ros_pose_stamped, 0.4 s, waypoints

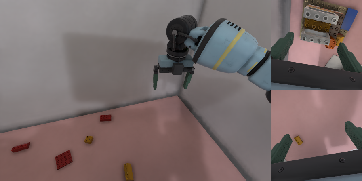R 588 -153 315, 0 0 -100, 0 -100 0, 110. L 335 744 131, 0 0 -100, 25 -97 1, 90. Base. Camera 174 -3 634, 77 -3 -63, -3 -100 0
right_pose: {position: {x: 0.5881, y: -0.1533, z: 0.3148}, orientation: {x: 1.000, y: 0.000, z: -0.002, w: 0.000}}
right_gripper: {position: 0.1100}
left_pose: {position: {x: 0.3354, y: 0.7441, z: 0.1313}, orientation: {x: 0.992, y: 0.129, z: 0.001, w: 0.002}}
left_gripper: {position: 0.0901}
base: {forward: 0.0000, left: 0.0000, turn_left: 0.000}

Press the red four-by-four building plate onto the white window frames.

right_pose: {position: {x: 0.5880, y: -0.1534, z: 0.3145}, orientation: {x: 1.000, y: 0.000, z: -0.002, w: 0.000}}
left_pose: {position: {x: 0.3520, y: 0.6860, z: 0.1688}, orientation: {x: 0.989, y: 0.147, z: -0.002, w: 0.001}}
